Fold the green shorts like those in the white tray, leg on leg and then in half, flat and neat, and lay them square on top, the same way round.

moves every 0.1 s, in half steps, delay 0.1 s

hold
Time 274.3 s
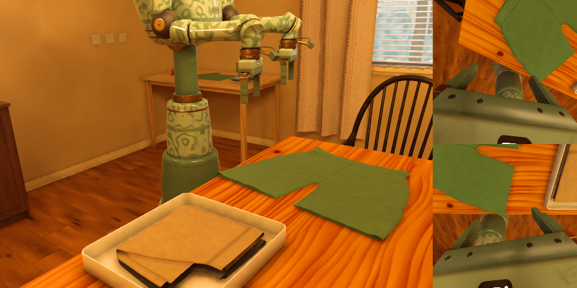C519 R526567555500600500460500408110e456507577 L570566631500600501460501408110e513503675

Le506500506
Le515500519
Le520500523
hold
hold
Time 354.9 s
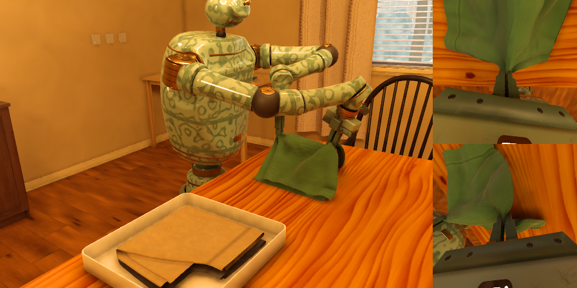C519 R592608554477594527561535429006e534562525 L557608595500600500424500435004e610541642

R496464498500504500500 L500466500500502500500
R496464498 L500466500500502500500
R496466500500502500500 L500468502500502500500
R494470500500502500500 L500470502500502500500e500482506
R496474500 L500474500500502500500e500488504
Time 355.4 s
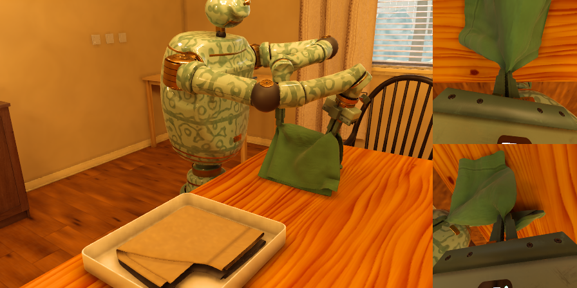C519 R591600553478594527560535428006e534558523 L557600595500600499423500436004e610534643

R496478500500502500500 L500480500502502500500
L500488500
hold
hold
hold
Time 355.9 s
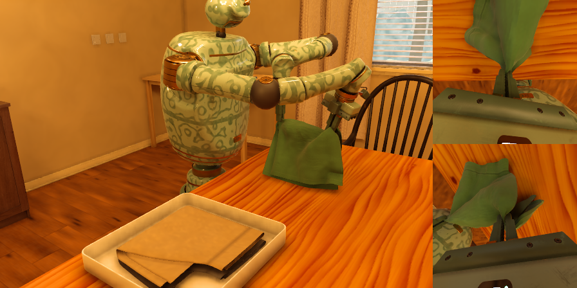C519 R591597553478594527559535427006e533555521 L558597595500600500422500437004e610532643

hold
hold
hold
hold
hold
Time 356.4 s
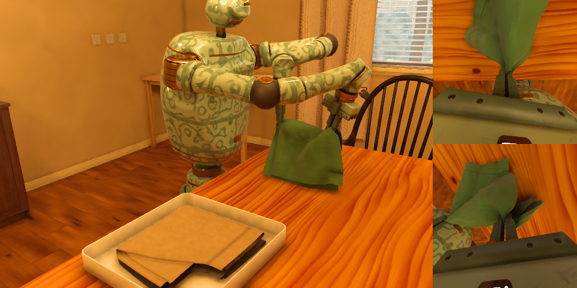C519 R591597553478594527559535427006e533555521 L558597595500600500422500437004e610532643

hold
hold
L498498502
R500492500e500484500 L498494502e498484502
R498478500e498464502 L498482502e490454505
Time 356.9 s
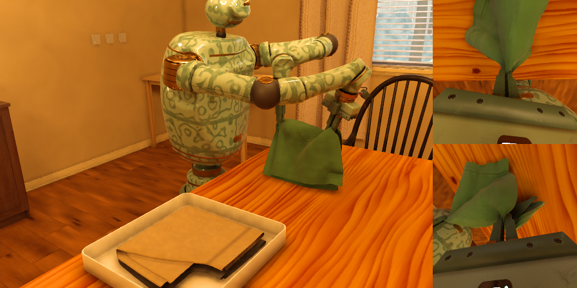C519 R591597553478594527559535427006e533555521 L557597595500600500422500437004e610532643

R498464502e495452508 L498468502e483430507
R498454502e495446512 L496456502e479420509
R498448502e495444512 L498448502e479418511
R500454500e495452512 L500456502e481434509
R500464500e495460512 L498466500498500500500e485450507
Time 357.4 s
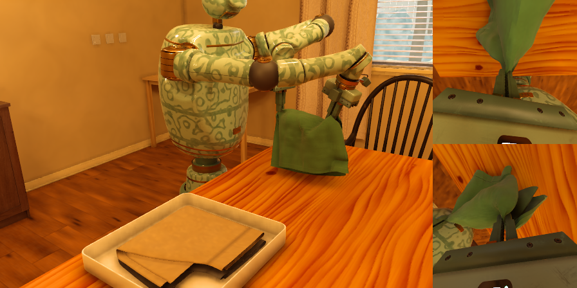C519 R591585554478594527559535427006e532542523 L557586595500600500422500437004e605513645

R498472500e495468512 L498472500e490460505
R500466500e495464514 L500466500e488456505
R500464500e497462514 L500464502e488454505
R498466500e497466514 L498466502e488456503
R498464500e495464514 L498464500e488452503
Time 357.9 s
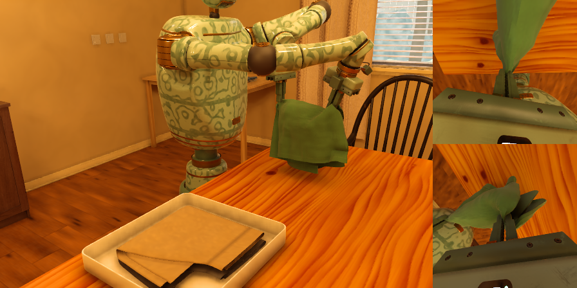C519 R591576553478594527559535427006e532532527 L557577595500600499422500437004e602500647

R500464500e497462516 L498462500e488452503
R500464502e499464516 L500464500e488454503
R500468502e497468514 L500468502e490458501
R500468500e497468514 L500468502e490456501
R498466500e499466516 L500466500e488452501
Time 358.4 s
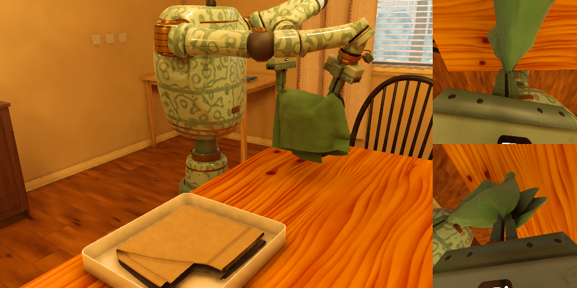C519 R591567554478594528559535427006e531522531 L557568595500600499422500437004e598488648

R498474500e499470520 L498472500502500500500e488456497
R500486500e501484514 L498484500e492470493
Le496488498
hold
hold
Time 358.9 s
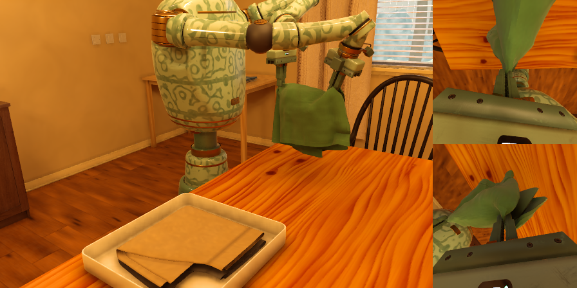C519 R591563553478594527559535427006e531516535 L557563595500600500422500437004e596479648

R498496500
hold
hold
hold
hold
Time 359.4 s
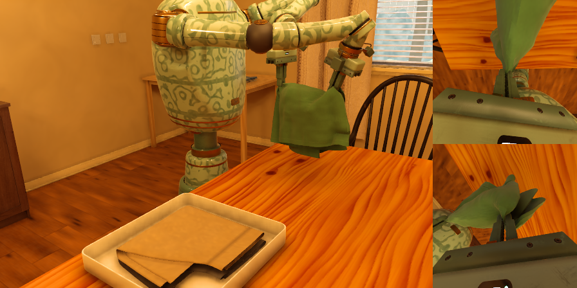C519 R591563553478594527559535427006e531516534 L557563595500600500422500437004e596479648

hold
hold
hold
hold
hold
